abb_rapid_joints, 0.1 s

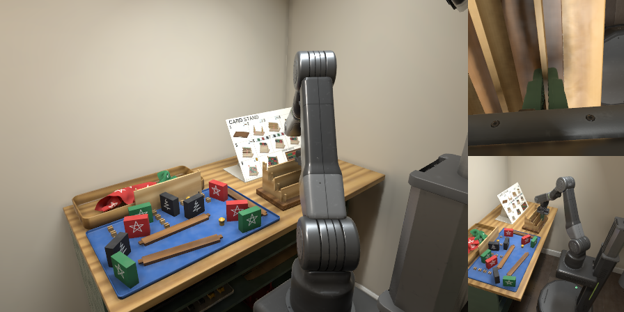R joints 39 43 79 0 58 55, 431 -392 74, -1 0 -100, -100 8 1, 5. Torso joints 403. Base. Camera -268 495 618, 75 -56 -36, -60 -80 -2
MoveAbsJ [39.5,43.0,79.2,-0.4,58.0,55.1], vmax, fine, tool0;
g_MoveTo 4.9;
Set_torso [403.3];
Set_base [0.0,0.0,0.0];

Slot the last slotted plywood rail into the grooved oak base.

MoveAbsJ [39.6,43.1,79.1,0.0,57.6,54.7], vmax, fine, tool0;
g_MoveTo 17.9;
Set_base [0.0,0.1,0.0];
